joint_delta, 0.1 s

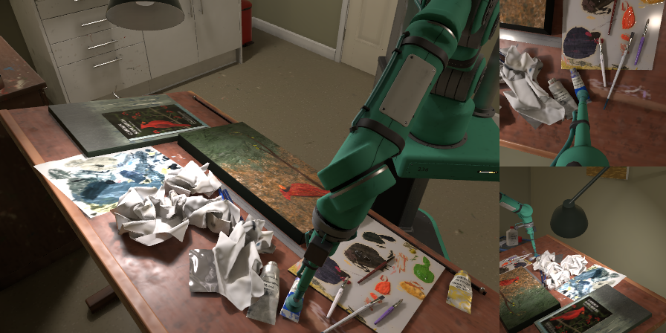R joints 31 32 22 64 -28 61 -15, 631 -403 871, 7 -22 -97, 45 88 -17, 0. Torso joints 508. Camera 1028 -444 1533, -76 -7 -64, -8 100 -1

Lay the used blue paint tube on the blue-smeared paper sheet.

R501452514534510467511500
